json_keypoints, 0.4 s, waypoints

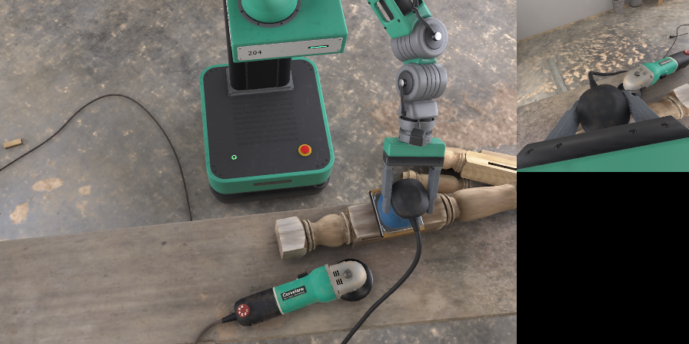R 656 219 213, 71 -9 -70, -12 -99 -1, 78. Camera 1019 -131 1243, -42 4 -91, 11 99 0
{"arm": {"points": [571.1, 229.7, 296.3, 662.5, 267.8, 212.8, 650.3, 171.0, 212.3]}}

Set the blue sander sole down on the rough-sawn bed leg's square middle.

{"arm": {"points": [568.9, 229.1, 275.8, 659.6, 263.1, 192.5, 649.1, 176.0, 191.7]}}
